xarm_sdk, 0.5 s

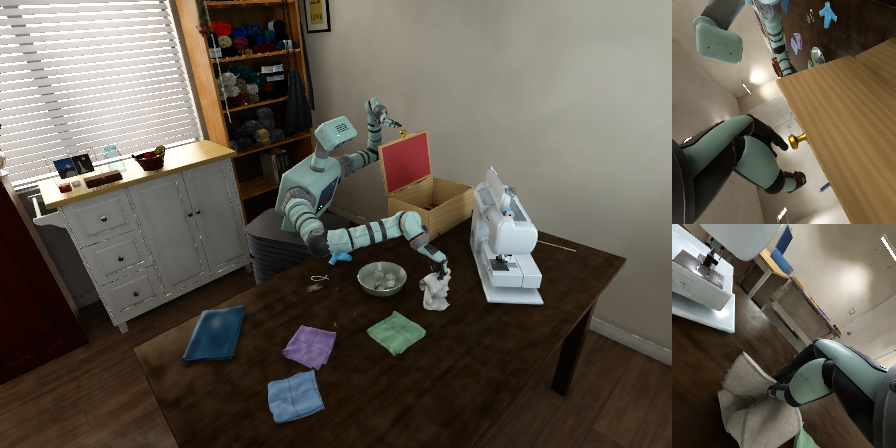R 723 -365 109, 15 -8 -99, 88 -44 17, 0, tips 14 29 105, 18 41 105, 7 41 105. L 404 335 413, 93 -8 -37, 4 99 -11, 22, tips 13 -15 104, 13 -63 105, 5 -37 62. Base. Camera 852 -1369 845, -38 80 -47, 92 39 -8
right.set_servo_cartesian([723.2, -364.8, 108.9, 170.1, 0.3, 63.4])
right.set_gripper_position(0)
right.move_thumb(13.7, 28.9, 104.8)
right.move_index(18.0, 40.7, 105.1)
right.move_middle(6.6, 40.7, 104.8)
left.set_servo_cartesian([404.4, 335.4, 413.0, -163.0, 67.5, -166.6])
left.set_gripper_position(235)
left.move_thumb(12.8, -15.1, 104.1)
left.move_index(12.7, -63.3, 105.1)
left.move_middle(5.4, -36.6, 62.4)
base.move(0.0, 0.0, 0.0)

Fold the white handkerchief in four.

right.set_servo_cartesian([696.7, -378.3, 85.3, 170.1, 0.3, 63.4])
right.move_thumb(16.5, 60.0, 89.7)
right.move_index(14.8, 20.6, 94.0)
right.move_middle(4.2, 31.8, 99.5)
left.set_servo_cartesian([404.1, 335.3, 413.1, -162.9, 67.6, -166.6])
left.set_gripper_position(232)
left.move_thumb(12.9, -15.1, 103.9)
left.move_index(12.6, -63.2, 105.0)
left.move_middle(5.4, -36.6, 61.9)
base.move(0.1, 0.1, 0.0)
